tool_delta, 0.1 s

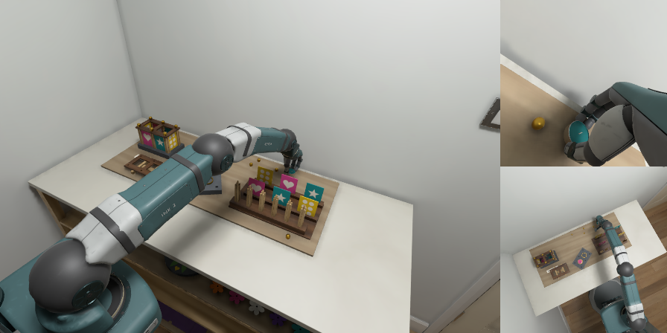R 197 696 873, 0 100 0, 62 0 78, 32, tips 15 23 124, 21 69 125, 4 70 125. Base. Camera 724, 3 62 79, 100 -4 0

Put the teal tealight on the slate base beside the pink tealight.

R500500500500500500485t500507499i500495499m500497500 B500500500
